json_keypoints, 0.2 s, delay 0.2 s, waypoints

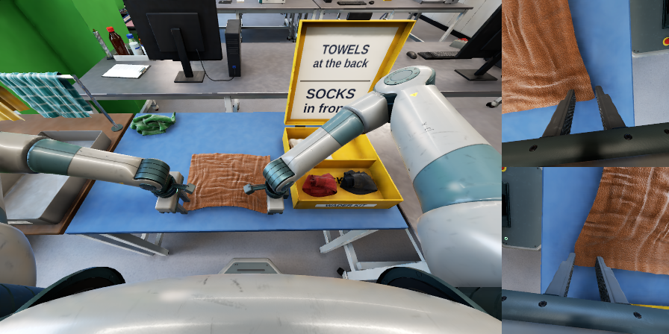R 386 -76 22, 7 0 -100, 100 0 7, 38. L 388 262 23, 7 0 -100, -100 0 -7, 38. Base. Head 0 54. Camera 128 1 656, 58 0 -81, 0 -100 0
{"right": {"points": [378.0, -75.3, 141.7, 356.8, -75.5, 20.0, 414.8, -75.7, 23.8]}, "left": {"points": [379.4, 262.0, 143.2, 358.7, 262.0, 21.5, 416.5, 262.1, 25.4]}, "base": [0.0, 0.0, 0.000], "head": [0.000, 0.949]}

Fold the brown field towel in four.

{"right": {"points": [377.9, -74.6, 139.0, 356.7, -74.7, 17.4, 414.7, -74.9, 21.2]}, "left": {"points": [380.3, 262.3, 140.2, 359.6, 262.2, 18.5, 417.5, 262.4, 22.5]}, "base": [-0.1, 0.5, 0.000]}
